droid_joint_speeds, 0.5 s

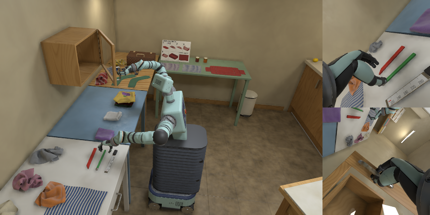R joints 123 92 -66 121 92 -41 -28, 533 -151 456, 98 2 -17, -2 100 0, 0, tips 12 41 101, 18 43 104, 4 37 102. L joints 49 120 -48 127 69 -31 67, 495 396 122, 21 -1 -98, -98 5 -21, 42, tips 13 -12 105, 18 -67 105, 4 -67 105. Torso joints 150. Base. Camera 52 1521 1227, 6 -84 -54, -99 -10 5

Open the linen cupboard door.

[-0.06, 0.35, 0.09, 0.14, 0.49, 0.14, -0.47, 1.00, 0.000, 0.000, 0.000, 0.000, 0.000, 0.000, 0.000, 0.000, 0.000, 0.00, 0.00, 0.00, 0.00, 0.00, 0.00, 0.00, 0.48, 0.000, 0.000, 0.000, 0.000, 0.000, 0.000, 0.000, 0.000, 0.000, 0.000, 0.000, 0.000, 0.000]
